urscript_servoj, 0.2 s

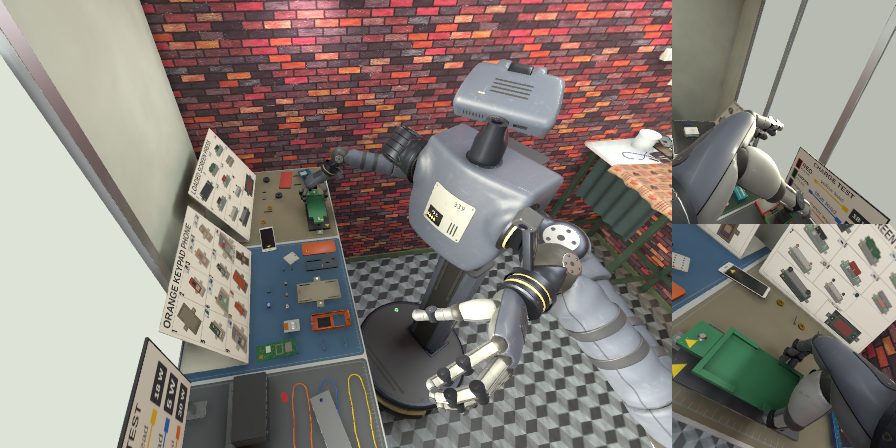R joints -46 14 62 115 60 -61 -20, 177 -569 901, 3 2 -100, 91 -42 2, 68, tips 15 4 124, 23 87 125, 6 87 125, -10 43 56, -22 42 51. L joints 73 68 -33 143 -142 88 -60, 483 245 1409, 80 -46 -38, -58 -73 -35, 96, tips 15 12 123, 21 -106 124, 4 -106 125, -13 -107 122, -28 -104 102. Torso joints 799. Base. Camera 678 314 1805, -40 -57 -72, -83 56 1
servoj([-0.7999, 0.2514, 1.0750, 2.0060, 1.0420, -1.0636, -0.3417]) # right
rq_move(74) # right
set_thumb([0.015, 0.004, 0.124]) # right
set_index([0.023, 0.087, 0.125]) # right
set_middle([0.006, 0.087, 0.125]) # right
set_ring([-0.010, 0.043, 0.056]) # right
set_little([-0.022, 0.042, 0.051]) # right
servoj([1.2753, 1.1825, -0.5782, 2.5045, -2.4699, 1.5395, -1.0421]) # left
rq_move(0) # left
set_thumb([0.015, 0.012, 0.123]) # left
set_index([0.021, -0.106, 0.124]) # left
set_middle([0.004, -0.106, 0.125]) # left
set_ring([-0.013, -0.107, 0.122]) # left
set_little([-0.028, -0.104, 0.102]) # left
set_torso([0.799])
set_base([0.000, 0.000, 0.0000])

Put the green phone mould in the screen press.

servoj([-0.7966, 0.2492, 1.0697, 1.9988, 1.0402, -1.0573, -0.3476]) # right
rq_move(113) # right
set_thumb([0.017, 0.034, 0.121]) # right
set_index([0.022, 0.073, 0.125]) # right
set_middle([0.006, 0.074, 0.123]) # right
set_ring([-0.011, 0.042, 0.056]) # right
set_little([-0.021, 0.041, 0.052]) # right
set_base([0.000, 0.000, 0.0001])
